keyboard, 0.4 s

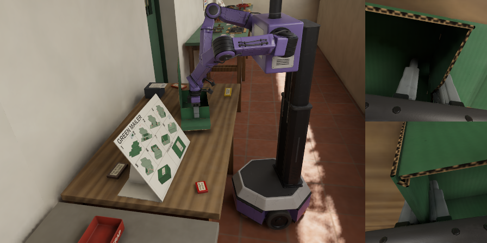R 9 748 1679, -37 93 1, -2 0 -100, 14. L 18 754 1452, 0 100 0, -3 0 -100, 26. Base. Camera 781, -4 48 88, 100 8 0

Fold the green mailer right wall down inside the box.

R> d1 f14 w5 i6 x4 L> x1
